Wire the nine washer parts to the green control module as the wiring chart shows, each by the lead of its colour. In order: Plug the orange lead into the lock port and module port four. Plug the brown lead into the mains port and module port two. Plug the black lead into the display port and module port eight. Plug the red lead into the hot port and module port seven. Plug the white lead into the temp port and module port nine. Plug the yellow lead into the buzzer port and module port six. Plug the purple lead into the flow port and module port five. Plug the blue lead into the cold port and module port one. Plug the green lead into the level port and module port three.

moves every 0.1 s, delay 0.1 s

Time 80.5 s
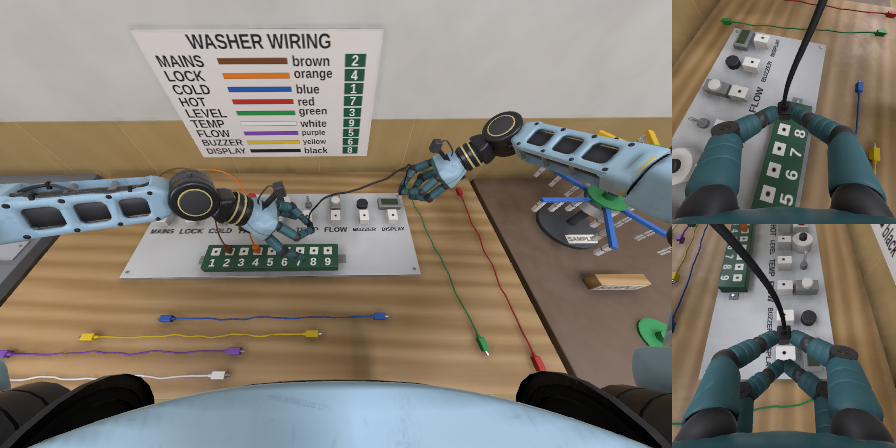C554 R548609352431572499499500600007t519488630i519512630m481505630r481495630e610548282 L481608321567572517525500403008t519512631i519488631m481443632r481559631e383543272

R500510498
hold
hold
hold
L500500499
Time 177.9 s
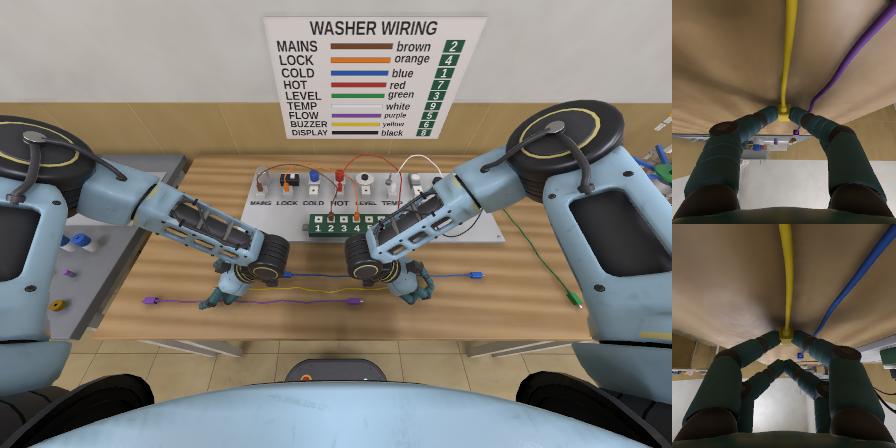C554 R553632299573568499502500600007t519491630i519514630m481505630r481495630e567541303 L429633300427568501500500400008t518511630i519487631m481447633r481555632e414542298

R500490500 L500492499
R500479500500500502500 L499481499500500499500
R502463499500500510500 L498464499501499491500
R503452498500500519500 L498453498502498481500e445471459
R503448498501500528500 L498449497503496471500e426480436
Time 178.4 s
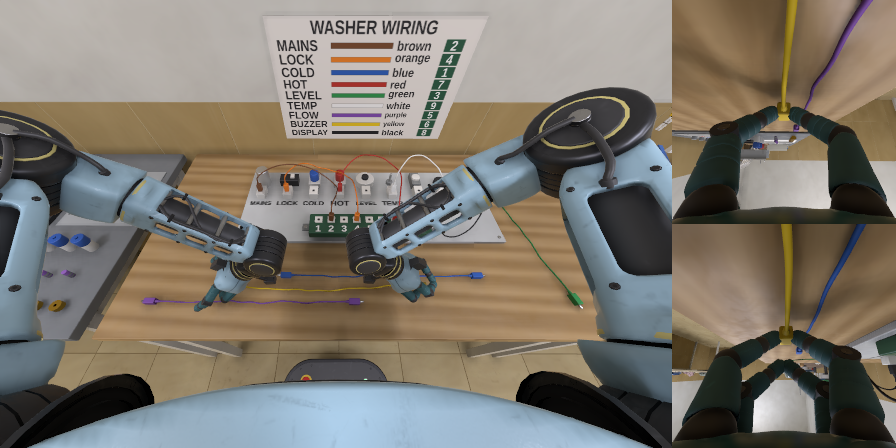C554 R554624298568573499502500600007t519491630i519514630m481505630r481495630e577532299 L429625299431572500500501400008t518511630i519487631m481445633r481559631e405535291

R502451499501499534500 L500451497504495465500e420501419
R501458500500500538500 L502457498505495463500e430519414
R501464502500500539500 L505463501505495462500
R501469506500500539500 L510469504505495462500
R503473510500499539500e561541430 L515473507505495461500
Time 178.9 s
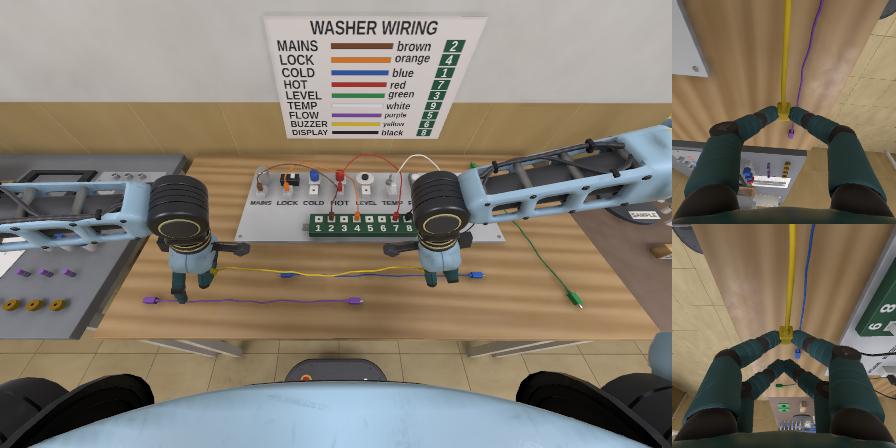C554 R553606299522597500501500600007t519491630i519514630m481505630r481495630e613528274 L431606300477597502508504400008t518511630i519487631m481445633r481559631e377541258

R505476515500500539500 L521476510505495461500
R507478519500500539500 L525478512505495461500
R508481525500500539500 L532480515505495461500
R509482531500500540500t500520490i500464476 L540481517506495460500
R509484539501500538500 L550483520505495461500
